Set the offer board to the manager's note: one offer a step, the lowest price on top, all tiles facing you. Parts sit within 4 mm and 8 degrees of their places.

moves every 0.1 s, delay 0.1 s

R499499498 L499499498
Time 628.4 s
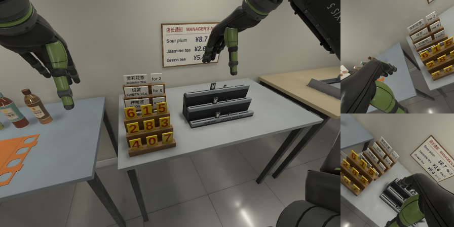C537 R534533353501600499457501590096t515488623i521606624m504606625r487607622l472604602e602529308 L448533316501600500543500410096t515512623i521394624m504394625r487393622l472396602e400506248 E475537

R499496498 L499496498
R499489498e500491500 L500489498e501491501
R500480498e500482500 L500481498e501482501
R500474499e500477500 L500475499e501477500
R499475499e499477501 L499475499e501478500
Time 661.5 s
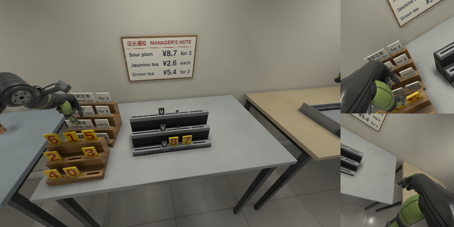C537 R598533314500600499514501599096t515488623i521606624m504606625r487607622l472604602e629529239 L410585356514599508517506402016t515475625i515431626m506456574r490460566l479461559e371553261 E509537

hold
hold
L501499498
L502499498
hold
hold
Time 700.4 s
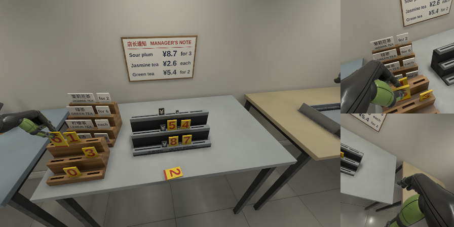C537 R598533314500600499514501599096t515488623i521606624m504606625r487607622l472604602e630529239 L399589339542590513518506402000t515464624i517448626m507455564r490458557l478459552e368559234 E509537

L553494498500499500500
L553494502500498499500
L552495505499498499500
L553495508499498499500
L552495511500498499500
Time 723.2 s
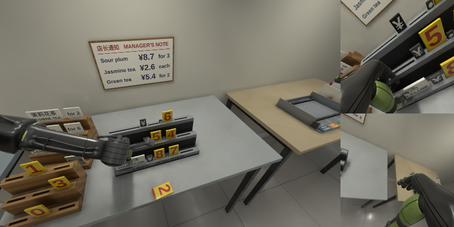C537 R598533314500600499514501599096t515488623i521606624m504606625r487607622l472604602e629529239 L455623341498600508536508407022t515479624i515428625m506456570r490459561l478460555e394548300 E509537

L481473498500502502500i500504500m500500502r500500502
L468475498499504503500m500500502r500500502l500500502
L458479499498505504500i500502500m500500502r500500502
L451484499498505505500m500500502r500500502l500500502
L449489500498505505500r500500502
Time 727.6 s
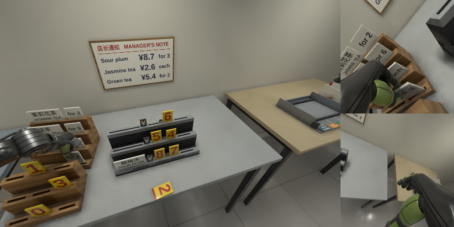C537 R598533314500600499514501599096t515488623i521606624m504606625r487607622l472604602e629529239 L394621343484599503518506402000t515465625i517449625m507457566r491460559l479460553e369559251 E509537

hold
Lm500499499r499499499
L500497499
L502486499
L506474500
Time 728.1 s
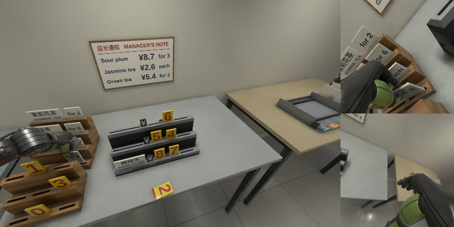C537 R598533314500600499514501599096t515488623i521606624m504606625r487607622l472604602e629529239 L394619343484599503518506402000t515465625i517449625m507456564r490459558l479459553e369559251 E509537

L516464501
L528461502
L538464503
L545470503500499500500
L549476502
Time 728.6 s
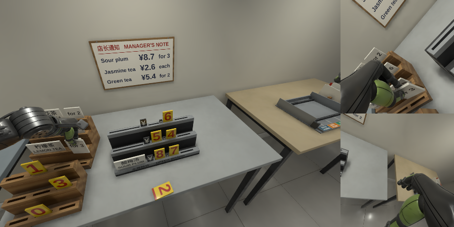C537 R598533314500600499514501599096t515488623i521606624m504606625r487607622l472604602e629529239 L410601345484599503518506402000t515465625i517449625m507456564r490459558l479459552e370554261 E509537

L550481502500498500500
L551485501
L552488500500498500500
L553491500499497500500
L554493500499497500500t502490497i500503498r500499499e538478547
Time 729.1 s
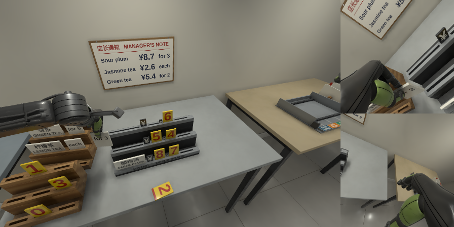C537 R598533314500600499514501599096t515488623i521606624m504606625r487607622l472604602e629529239 L438594346484599502522506403000t515465625i517449625m507456564r490459558l479459552e382543285 E509537

L553495501500497500500e543480544
L553496500500496500500e545484541
L552498500500496499500e549488537
L553500499500496499500e553492534
L552502500500496500500e554495530
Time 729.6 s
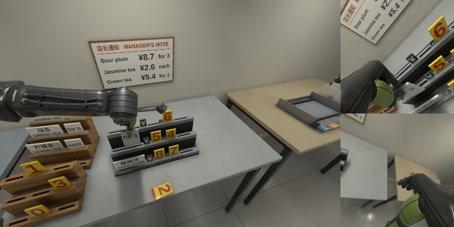C537 R598533314500600499515501599096t515488623i521606624m504606625r487607622l472604602e629529239 L466593347484599501529505404000t515465625i517449625m507456564r490458557l479459552e406535306 E509537

L552503500500497500500e556499526
L553505501500497500500e555500521
L552507502500496499500e557504517
L551509503500496499500e557507513
L551510504500496500500e556509509
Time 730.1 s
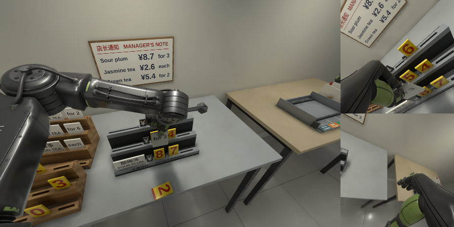C537 R598533314500600499515501599096t515488623i521606624m504606625r487607622l472604602e629529239 L495597348484599499536505407000t515465625i517449625m507456564r490458557l479459552e436535317 E509537

L550513506500497500500e555512505
L547516510501498499500e552514501
L540521515501498499500
L532525519
L518529523
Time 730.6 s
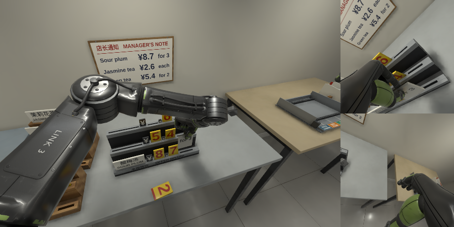C537 R597533314500600499515501599096t515488623i521606624m504606625r487607622l472604602e628529239 L519607355484599498540505409000t515465625i517449625m507456564r490458557l479459552e462544318 E509537

L504531523e513532501
Re501501500 L496528516e502534502
L494523509e498528501
L495512503e499516500
L498503500
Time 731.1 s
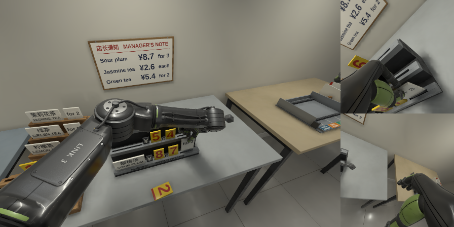C537 R597534313500600499515501599096t515488623i521606624m504606625r487607622l472604602e629529238 L520621362484599498540505409000t515465625i517449625m507456564r490458557l479459552e464558318 E509537

hold
hold
hold
hold
L497498499
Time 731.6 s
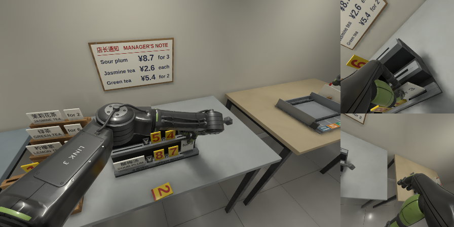C537 R597535314500600499514501599096t515488623i521606624m504606625r487607622l472604602e629530238 L519622362484599499540505408000t515465625i517449625m507456564r490458557l479459552e464560318 E509537

L496498500
hold
hold
hold
R499496499 L499499497499500500500
L500502496
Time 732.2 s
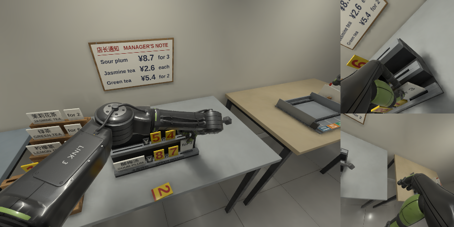C537 R597535314500600499514501599096t515488623i521606624m504606625r487607622l472604602e629530238 L519622363484599499540505408000t515465625i517449625m507456564r490458557l479459552e463559318 E509537

L500507497
L499510498
R498499499 L498510499
L499510499
L499509499e502513498
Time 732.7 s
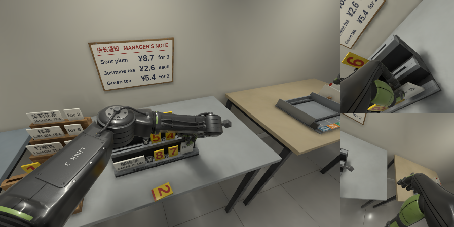C537 R597534314500600499514501599096t515488623i521606624m504606625r487607622l472604602e629529239 L519627362484599498540504408000t515465625i517449625m507456564r490458557l479459552e464563318 E509537

L499508499e501514498
Le501509498
hold
hold
L499499499
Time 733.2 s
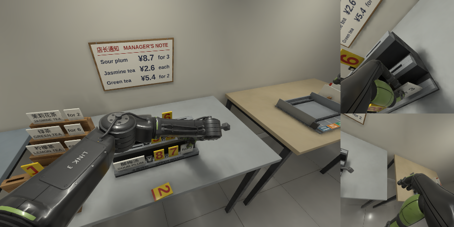C537 R597534314500600499514501599096t515488623i521606624m504606625r487607622l472604602e629529239 L519630362484599498540504408000t515465625i517449625m507456564r490458557l479459552e464566317 E509537

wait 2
L499500499
L499501499
L499501498
hold
L499500499
hold
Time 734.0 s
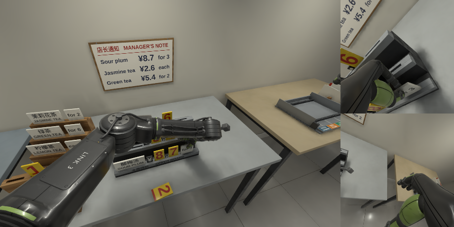C537 R597534314500600499514501599096t515488623i521606624m504606625r487607622l472604602e629529239 L519630362484599498540505408000t515465625i517449625m507456564r490458557l479459552e464567317 E509537

Lt502491498i500502499
Lt501497499i500501500
L500500498t500501500i500499500
L500499498t500503500i500497501e502504499
L499498498t500504500i499496501e500505499
L498497499t501513500i498479501m500501504r500501502l500501502
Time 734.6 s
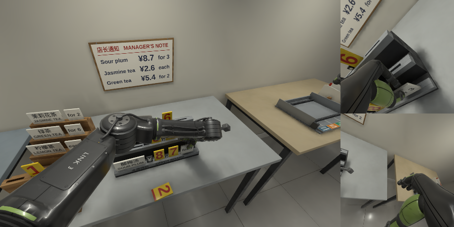C537 R597534314500600499514501599096t515488623i521606624m504606625r487607622l472604602e629529239 L520630362484599498540504408001t515468625i517448626m507456564r490458557l479459552e464568317 E509537

L498495499t500511499i498483499m500500506r500501504l501502503
L498485499t500504499i499490498m500500503l500501505
L498474499t500497500i500498499m500500502
L492464496m500500502r500500502l500500503
L483458492500501499500r500500502e480476506
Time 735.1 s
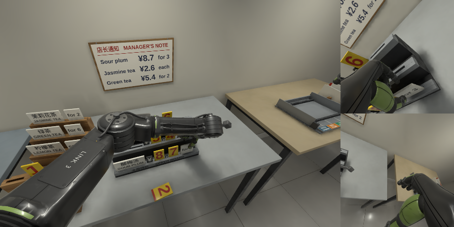C537 R597534314500600499514501599096t515488623i521606624m504606625r487607622l472604602e629529239 L519623361484599498540505408017t515476624i515431625m507456570r490459561l478461557e462563318 E509537

L473458489501502499500i500501500m500500502r500500502
L464462486501502499500m500500502r500500502l501500501
L457468485500502499500m500500502r500500502e455474502
L454473485500502499500m499500502l500500501e452465497
L452477486500502499500r500501501e451464493
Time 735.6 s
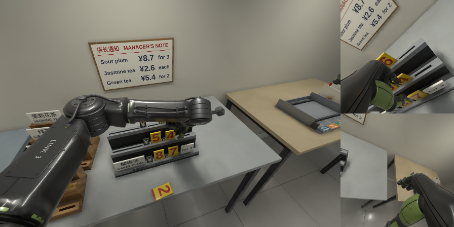C537 R597534314500600499514501599096t515488623i521606624m504606625r487607622l472604602e629530239 L502603355486599500537505407015t515474625i515432625m507456573r490459565l479461559e439549320 E509537

L451481487500502499500m500500501r500501501e449472488
L449484489500502499500
L447486491500503499500
L447487494500503499500
L447489495500502499500e448498473
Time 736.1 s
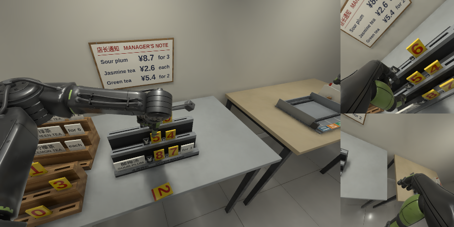C537 R598534314500600499514501599096t515488623i521606624m504606625r487607622l472604602e629530239 L476594349488599502532505406015t515474625i515432625m506457574r490460566l478461560e411541310 E509537

L446491496500502499500e449500468
L447491498500502498500e451504464
L447493500501502498500e455511462
L447494502501503499500e458514460
L446495504500503499500
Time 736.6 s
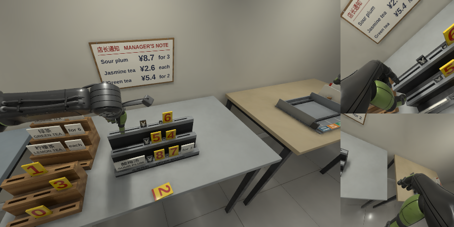C537 R598534314500600499514501599096t515488623i521606624m504606625r487607622l472604602e629530239 L448590349492600503529505404015t515474625i515432625m507457574r490460566l478461560e386545290 E509537

L446495506500502499500
L447496507501502499500
L448496507501503498500
L448496508
L448497510501502499500
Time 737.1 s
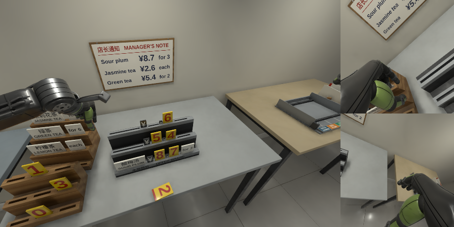C537 R598534314500600499514501599096t515488623i521606624m504606625r487607622l472604602e630530239 L420588352495600504524505403015t515474625i515432625m507457574r490460566l478461560e373551270 E509537

L448497511501503499500
L448497511501503499500
L449497510501502498500
L449497510501502499500
L448497510500502500500
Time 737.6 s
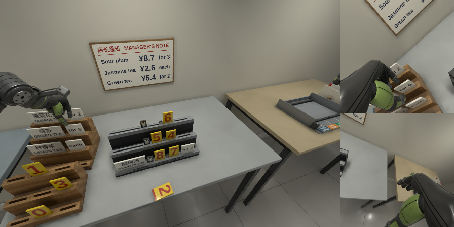C537 R598534314500600499514501599096t515488623i521606624m504606625r487607622l472604602e630530239 L392587358498600505520506402015t515474625i515432625m507457574r490460566l478461560e370554260 E509537

L448496509500501500500
L450496507
L453497504501501500500
L462499501
L473501499
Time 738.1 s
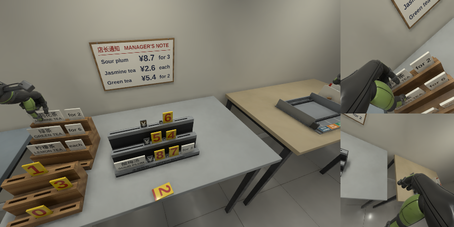C537 R598534314500600499514501599096t515488623i521606624m504606625r487607622l472604602e630530239 L365586362499600506518506402015t515474625i515432625m507457574r490460566l478461560e370554261 E509537

L486501499
L496499499
L501498499
hold
hold
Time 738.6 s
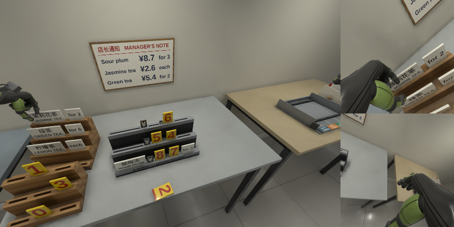C537 R598534314500600499514501599096t515488623i521606624m504606625r487607622l472604602e630530239 L360587362499600506518506402015t515474625i515432625m507457574r490460566l478461560e371554261 E509537

hold
hold
L502498498
hold
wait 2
L501510499t500494500i500505500
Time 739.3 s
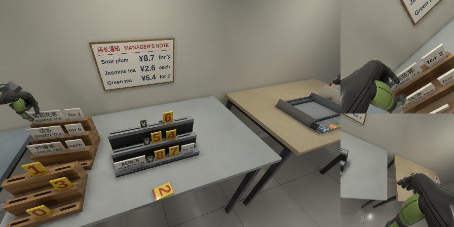C537 R598534314500600499514501599096t515488623i521606624m504606625r487607622l472604602e630530239 L360587362499600506518506402015t515474625i515432625m507457574r490460566l478461560e370554261 E509537

L502522499500499499500
L502530499t500494500i500506500
L502531499t500495500i501506500
L501527499t500495500i501506500
L501519499t500495500i501506500
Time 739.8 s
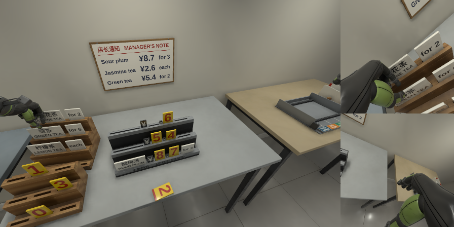C537 R598534314500600499514501599096t515488623i521606624m504606625r487607622l472604602e630530239 L360602362499600506519506402002t515465625i516441626m506456574r490460566l478461560e370555259 E509537

L501511499t500494500i500506500
L501505499t500494500i501506500
L501501499t500498499i500503499
Lt500494497i501507497m500500499r500500499l501500498
Lt500492497i501509496m500500497r500500497
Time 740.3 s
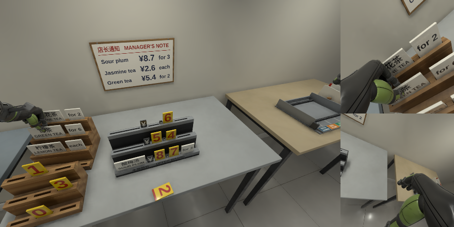C537 R598534314500600499514501599096t515488623i521606624m504606625r487607622l472604602e630530239 L360605362499600506519506402000t515463625i516447626m506456574r490460566l479461559e370556260 E509537

Lt501490497i501505498l501500497
L501495499t501490497i501503498m500500497r500500497
L501491499i501503498m500500497r500500497l500500497
L501486499
L501483498i500503498m500500497r500500497l500500498
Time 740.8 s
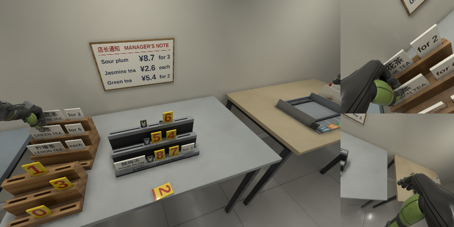C537 R598534314500600499514501599096t515488623i521606624m504606625r487607622l472604602e630530239 L361603362499600506519506402000t515464625i517448626m507456569r490460561l479461555e370555259 E509537

L501484498
L500487499i500503498m500500497r500499498l500499498
hold
L501497499
Li501503498m500499499r499499499l500499499
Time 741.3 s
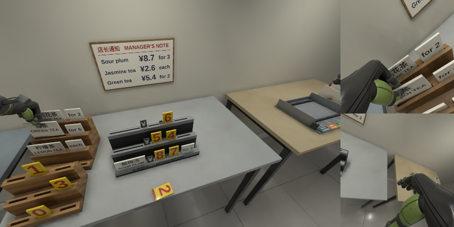C537 R598534314500600499514501599096t515488623i521606624m504606625r487607622l472604602e630530239 L360598362499600506519506402000t515464625i516448626m507456565r490459558l479460553e370555260 E509537

hold
L501497498
L504490494
L509482489
L519479479500499500500
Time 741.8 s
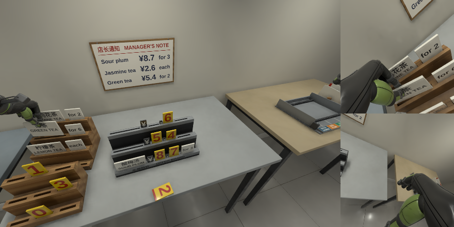C537 R598534314500600499514501599096t515488623i521606624m504606625r487607622l472604602e630530239 L362595360499600506519506402000t515464625i517448626m507455565r490459557l478459552e370555257 E509537

L530481471500498500500
L540485469500497500500
L546491471499497500500
L551497477499497500500
L553502483499497500500t502490497i500503498r500499500
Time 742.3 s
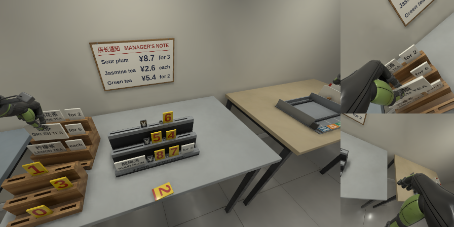C537 R598534314500600499514501599096t515488623i521606624m504606625r487607622l472604602e630530239 L383589347499600506523506403000t515464625i517448626m507455565r490459557l478459552e368555248 E509537

L555506488500496499500
L555509492500496499500
L554511496499496499500
L554512500499496500500
L553513504500496500500e511497544
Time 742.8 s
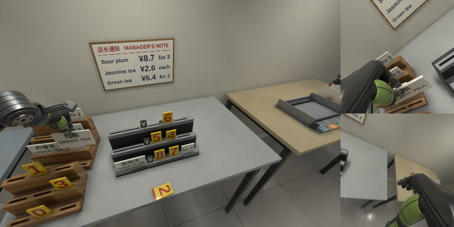C537 R598534314500600499514501599096t515488623i521606624m504606625r487607622l472604602e630530239 L412594344499600505530505405000t515464625i516448626m507455565r490458558l478459552e370555259 E509537

L552514506500496499500
L552512509500497499500
L552514510499498499500
L550512512500498500500
L547510511e532501545
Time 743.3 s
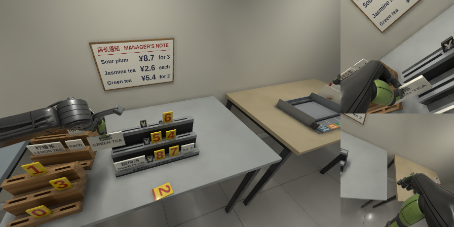C537 R598534314500600499514501599096t515488623i521606624m504606625r487607622l472604602e630530239 L440602349499600504536504407000t515464625i516448626m507455565r490458558l478459552e381554286 E509537

L536508509e526499533
L524506505500500499500
L512502502
hold
hold
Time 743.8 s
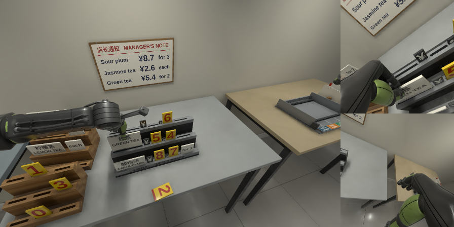C537 R598534314500600499514501599096t515488623i521606624m504606625r487607622l472604602e629530238 L451605352499600504536504407000t515464625i516448626m507455565r490458558l478459552e389555296 E509537

hold
hold
hold
L499499500
Lt503490497i500502498
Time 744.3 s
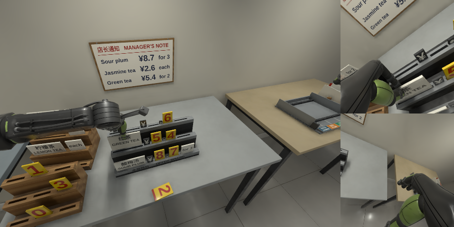C537 R598534314500600499514501599096t515488623i521606624m504606625r487607622l472604602e629530239 L451605353500600504536504407000t515464625i516448626m507455565r490458558l478459552e389555296 E509537

hold
L499499499
hold
hold
L500504499501501501500
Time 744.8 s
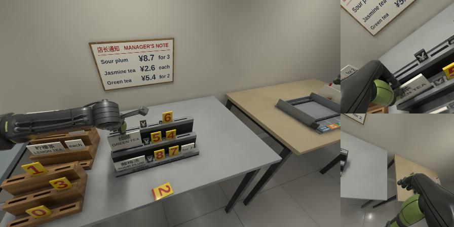C537 R598534314500600499514501599096t515488623i521606624m504606625r487607622l472604602e629530239 L451605353500600504536504407000t516464625i516448626m507455565r490458558l478459552e389555295 E509537

L500508500501502501500
L500510500
L500510499
L500510499
L500510499
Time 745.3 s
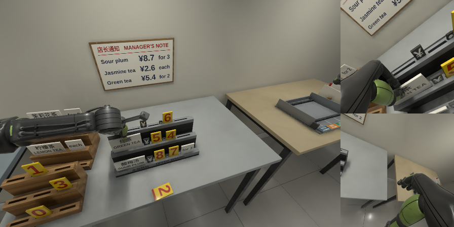C537 R598534314500600499514501599096t515488623i521606624m504606625r487607622l472604602e629530239 L451611353499600505534505406000t516464625i516447626m507455565r490458558l478459552e390557296 E509537

L499509499
L500508499
L500504499
hold
hold
hold
